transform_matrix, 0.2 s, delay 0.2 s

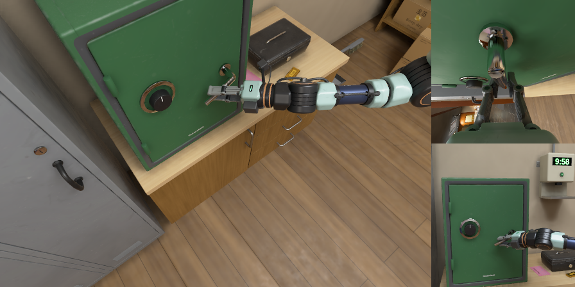R 403 -340 869, 60 -77 -22, -33 1 -94, 18. Camera 675 61 1444, -27 -41 -87, -80 59 -3
matrix: -0.729 -0.331 0.599 0.403 -0.639 0.014 -0.769 -0.340 0.246 -0.944 -0.221 0.869; gripper: 0.018

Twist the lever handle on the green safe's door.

matrix: -0.792 -0.285 0.540 0.420 -0.567 0.018 -0.823 -0.300 0.225 -0.958 -0.176 0.876; gripper: 0.000
